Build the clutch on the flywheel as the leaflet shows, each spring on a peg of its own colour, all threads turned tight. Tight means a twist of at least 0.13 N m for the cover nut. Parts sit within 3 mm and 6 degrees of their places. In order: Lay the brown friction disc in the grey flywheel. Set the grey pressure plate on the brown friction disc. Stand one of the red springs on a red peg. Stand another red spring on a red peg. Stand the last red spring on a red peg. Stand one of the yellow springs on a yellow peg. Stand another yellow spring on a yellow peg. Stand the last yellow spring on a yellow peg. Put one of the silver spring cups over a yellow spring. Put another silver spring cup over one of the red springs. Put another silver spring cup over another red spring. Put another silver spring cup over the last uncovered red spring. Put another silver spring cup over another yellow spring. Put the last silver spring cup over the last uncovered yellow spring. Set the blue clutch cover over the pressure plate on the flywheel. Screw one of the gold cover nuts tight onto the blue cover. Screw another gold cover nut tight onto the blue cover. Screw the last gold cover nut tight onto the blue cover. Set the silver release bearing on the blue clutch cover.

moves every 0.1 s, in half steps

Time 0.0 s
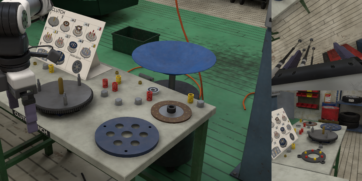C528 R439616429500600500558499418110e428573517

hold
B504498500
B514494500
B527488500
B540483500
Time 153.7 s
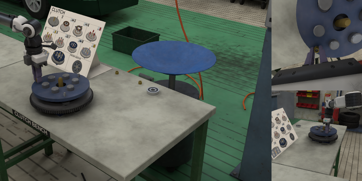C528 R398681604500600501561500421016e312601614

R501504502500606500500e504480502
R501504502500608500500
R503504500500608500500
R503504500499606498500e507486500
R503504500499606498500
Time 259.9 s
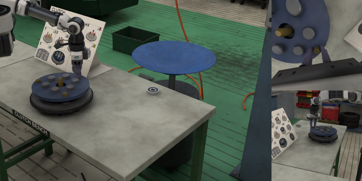C528 R440683618500600501489499599027e354597618

R500500500500470500500
R500500500500438500500e502496499
R500500500500412500500
R500500500500398500500e502496499
R500500500500390500500
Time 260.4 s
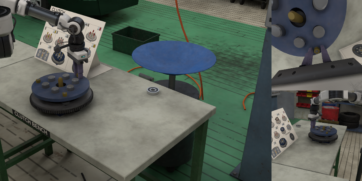C528 R440683618500600501436499577027e354597618

R500500500502390499500e500496500
R500500500502390499500
R500500500500388500500e500496500
R500500500499388498500
R500500500500390500500e500496500
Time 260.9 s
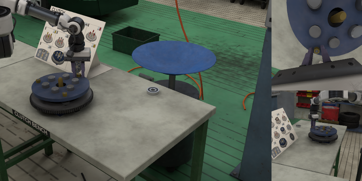C528 R440683618500600501401500486027e354596618

R500500500500390500500
R500500500500390500500e503494500
R500500500500390500500
R500500500500390500500e502496499
R500502500502388499500
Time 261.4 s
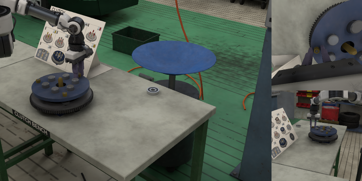C528 R440683618500600501459501409027e355596618

R500500500502388499500e502496499
R500500500500390500500
R500500500500390500500e503496500
R500500500500388500500
R500500500500388500500e502494499
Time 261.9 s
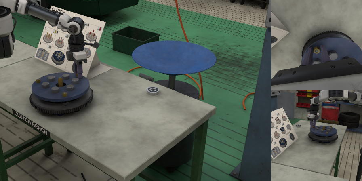C528 R440683618500600501556501417027e355595618

R500500500499390498500
R500500500502390499500e500494500
R500500500500390500500
R500500500500390500500e503494500
R500502500500388500500
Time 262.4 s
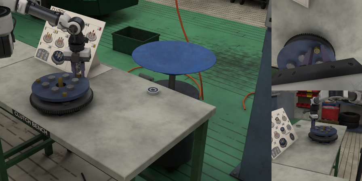C528 R440683618500600501600500503027e355594618

R500500500502394499482e502494499
R501500502502422499500
R500500500500454500500
R500500500499480498500
hold
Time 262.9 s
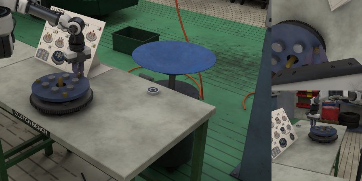C528 R440683618500600501581499559016e355594618

R498500501500500500500
hold
R498500501500500500493
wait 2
R498500501501530502500
R498500501501562502500e503498500
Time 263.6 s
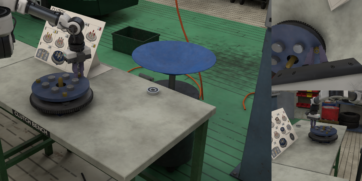C528 R440683618500600501585499553016e355594618

R498500501500588500500
R498500501500604500500e500500500
R498500501501610502500
R498500501501612502500e503500500
R500500500501612502500
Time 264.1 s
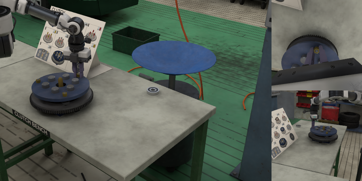C528 R440683618500600501594500466016e355594618

R500500500501612502500e501500502
R500500500501612502500
R500500500501610502500e503500500
R500500500500610503500
R500502500500612503500e503500500
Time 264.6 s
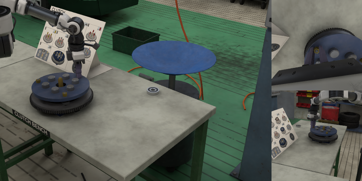C528 R440683618500600501521501402016e354596618

R500502500501612502500
R500502500500610500500e501498502
R500502500501610502500
R500502500501610502500
R500502500501612502500e500502500
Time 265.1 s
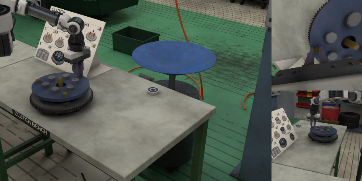C528 R440683618500600501429501430016e354596618

R500502500501612502500
R500502500501612502500e502500499
R500502500500610500500
R500502500501610502500e501500502
R500502500501612502500
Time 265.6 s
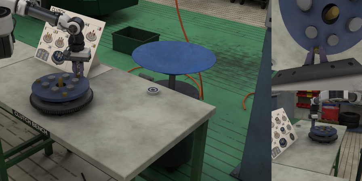C528 R440683618500600501403500523016e354597618

R500502500501612502500e503498500
R500502500500610503500
R500502500500610503500e503498500
R500502500500606500511
R500502500500578500500
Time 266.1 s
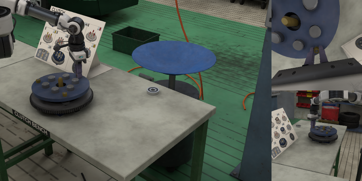C528 R440683618501600501467499594016e354597618

R500502500501546502500e503498500
R500502500501522502500
R499502498
hold
hold
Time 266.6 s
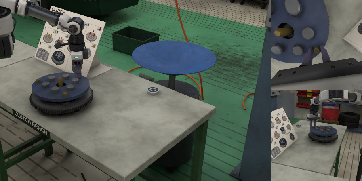C528 R440683619500600502489498599027e354597618

hold
hold
R499502498498468501500
R499502498498436501500e501498502
R502502499499410498500
R503502500502396499500e500496500
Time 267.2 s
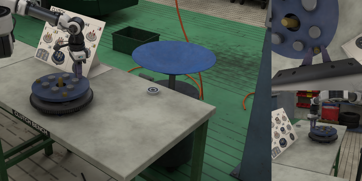C528 R440683618500600501452499588027e354597618

R501502502502390499500
R500502500500390500500e503496500
R501502502500388500500
R501502502502388499500
R498502501502390499500e502498499
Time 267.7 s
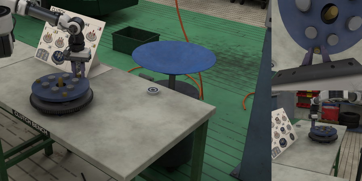C528 R440683618500600501400500506027e354597618

R500502500500390500500
R500502497500388500500e506496501
R500502497499388498500
R502502499499390498500e500498500
R502502499499390498500
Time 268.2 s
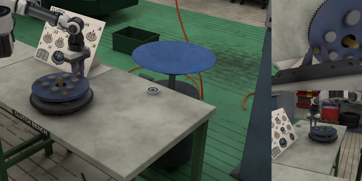C528 R440683618500600501442501419027e354596618

R502502499500388500500e503496500
R502502499500388500500
R501502502500388500500e503496500
R501502502502388499500
R501502502502390499500e502496499
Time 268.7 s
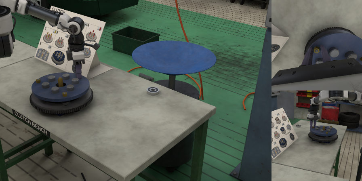C528 R440683618500600501538501408027e355595618

R501502502500390500500
R501502502500388500500
R500502500502388499500e501496502
R500502500502388499500
R501502502500390500500e503494500
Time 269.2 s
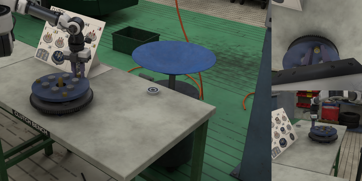C528 R440683618500600501599500483027e355594618

R501502502500390500500
R501502502502394499482e502496499
R500502503502420499500
R498502501500452500500
R500502500500478500500
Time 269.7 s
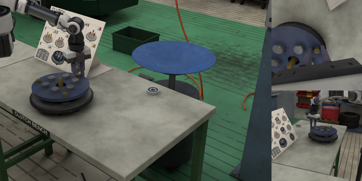C528 R440683619500600501582499558027e355594618

R502502499500494500500
hold
hold
R500502497500500500493
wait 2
R500502497500532500500
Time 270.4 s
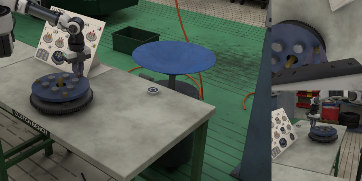C528 R440683619500600501581499559016e355594618

R500502497500564500500e503498500
R500502497500590500500
R500502497500604500500
R499502498500612503500e503502500
R499504498500614503500
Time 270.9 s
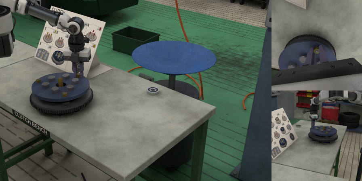C528 R440683619500600501597500477016e355595618

R499504498501614502500e503500500
R499504498501614502500
R499504498501614502500e503500500
R499504498501612502500
R499504498501612502500e501500502
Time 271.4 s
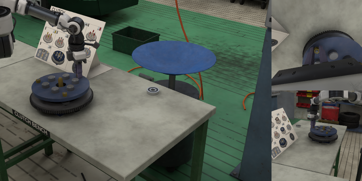C528 R440683618501600501533501405016e355595618

R497504500501614502500
R497504500501614502500
R497504500501612502500e503500500
R497504500501612502500
R497504500501612502500
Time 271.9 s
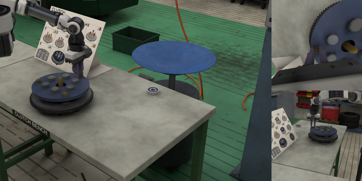C528 R440683618501600501437501422016e354596618

R497504502501614502500e503500500
R497504502501614502500
R497504502501612502500
R500504503503606500500e503498500
R500504503503580500500
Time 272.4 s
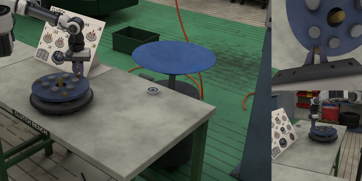C528 R440683618501600501400501506017e354596618

R500504503501552502500
R500504503501526502500
hold
hold
R500504500500504500510
hold
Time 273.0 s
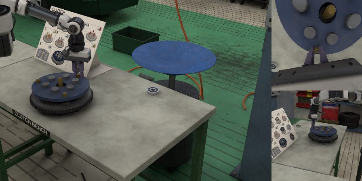C528 R440683618500600501402500521017e354596618

hold
R502504499500504500500
hold
hold
R502490499500502500540
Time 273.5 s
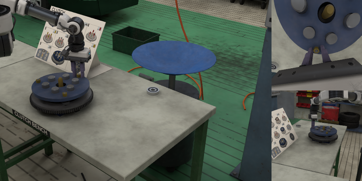C528 R440683618500600501403500522027e354596618

R504472499500502500540
R518450502500500500537
R539442504e532470504
R572468505e569486518
R599500509e597510527
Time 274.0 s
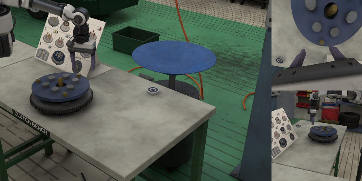C528 R448673619500600501403500523078e361592619

R612520509e610526528
R610526510e611530522
R609528509e610532513
R609530509e608532504
R611530508e608534497
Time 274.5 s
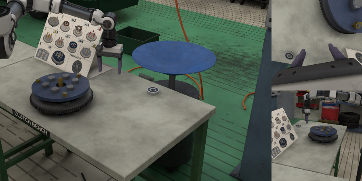C528 R477679622500600500403500523078e390599624

R610528510500500500500e606534491
R610530510e606536484
R610530510
R609530509
R609532509e607536457
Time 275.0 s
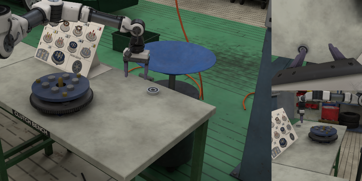C528 R507687624499600500403499522078e419609619

R600540510
R583548507
R548546505
R518538505
R501522504
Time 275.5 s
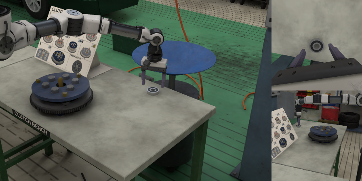C528 R524698626499600500403499522078e438619609

hold
R500502500
hold
hold
hold
R500506500
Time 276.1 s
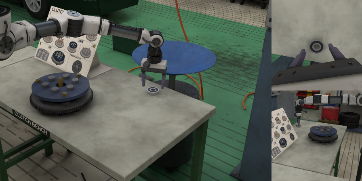C528 R524699626500600500403500522078e438619609

R500514500
R500524500
R500530500
R500526500
R500518500e503504498
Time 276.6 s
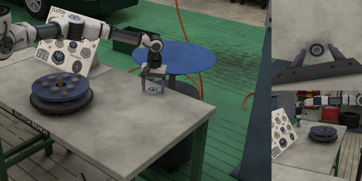C528 R524705626500600500403500522078e438623608

R500508500e502498499
Re500498500
hold
R500502500500500500470
hold
hold
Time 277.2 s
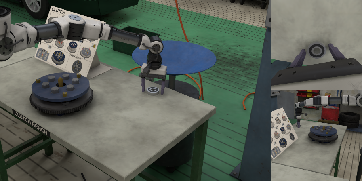C528 R524706626500600500403500522078e439623608

hold
hold
hold
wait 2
R500486500
R494470499
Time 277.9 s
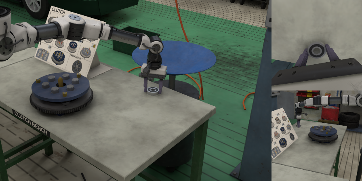C528 R524705625500600500403500523057e439622608

R471452494
R442444487e432454546
R417448480e412450552
R405456476e404454548
R398464474e401460540
